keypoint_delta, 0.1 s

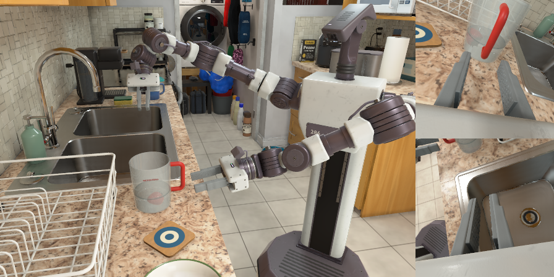R -217 324 997, 9 66 -75, -99 0 -11, 16. L -39 438 718, -96 17 -20, -22 -11 97, 42. Camera 491, 0 39 92, 100 0 0

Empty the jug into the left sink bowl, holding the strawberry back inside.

R500500500500501500500501500 L495506497499497506494483504
